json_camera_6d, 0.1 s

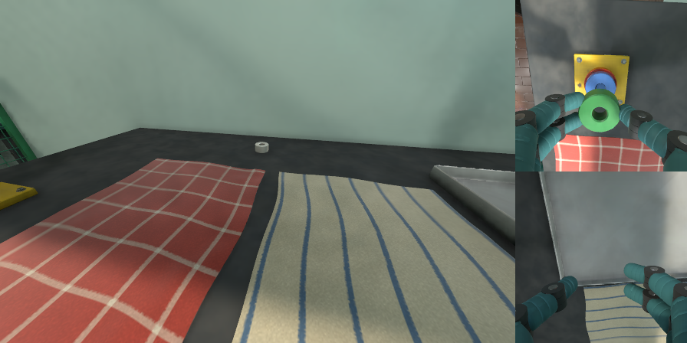R 391 -111 106, 1 88 47, -26 46 -85, 46, tips 0 -33 145, 12 31 147, -12 31 147. L -411 -63 180, 0 88 48, 25 -46 85, 32, tips 0 25 145, 12 -24 147, -12 -25 147. Base. Head 14 29. Camera 163, 0 -88 -48
{"right": {"position": [0.391, -0.111, 0.106], "rotation": [0.964, 0.120, -0.235, -0.264, 0.458, -0.849], "gripper": 0.046, "thumb": [0.000, -0.033, 0.145], "index": [0.012, 0.031, 0.147], "middle": [-0.012, 0.031, 0.147]}, "left": {"position": [-0.411, -0.063, 0.180], "rotation": [-0.969, -0.118, 0.215, 0.245, -0.463, 0.852], "gripper": 0.032, "thumb": [0.000, 0.025, 0.145], "index": [0.012, -0.024, 0.147], "middle": [-0.012, -0.025, 0.147]}, "base": [0.000, 0.000, 0.000], "head": [0.247, 0.498]}

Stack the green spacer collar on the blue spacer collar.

{"right": {"position": [0.391, -0.111, 0.106], "rotation": [0.964, 0.120, -0.235, -0.264, 0.458, -0.849], "gripper": 0.047, "thumb": [0.000, -0.033, 0.145], "index": [0.012, 0.031, 0.147], "middle": [-0.012, 0.032, 0.147]}, "left": {"position": [-0.410, -0.047, 0.190], "rotation": [-0.969, -0.118, 0.215, 0.245, -0.462, 0.852], "gripper": 0.018, "thumb": [0.000, 0.008, 0.139], "index": [0.012, -0.011, 0.143], "middle": [-0.012, -0.012, 0.143]}, "base": [0.000, 0.000, 0.000], "head": [0.247, 0.497]}
